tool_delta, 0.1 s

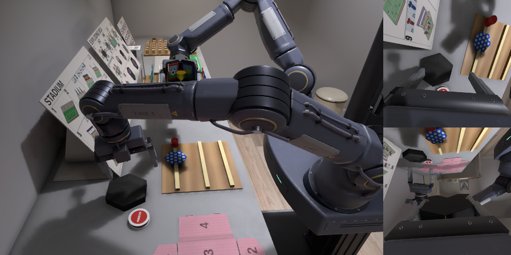R -27 349 714, 6 24 -97, 100 1 7, 97. L -150 480 510, 13 98 17, 96 -17 21, 110. Base. Camera 567, 1 57 82, 100 -1 0

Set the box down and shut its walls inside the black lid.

R500500500500500500496 L490478509515486515500 B500500500
